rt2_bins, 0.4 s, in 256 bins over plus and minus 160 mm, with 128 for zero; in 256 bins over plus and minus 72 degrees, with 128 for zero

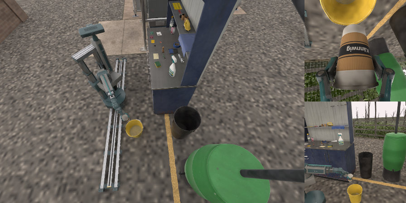R 652 -249 578, 63 -11 -77, 37 91 18, 73. Base. Camera 1338 -498 2069, -32 39 -86, 80 60 -2

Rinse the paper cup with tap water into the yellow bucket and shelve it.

0 122 122 142 116 128 125 64 128 128 128
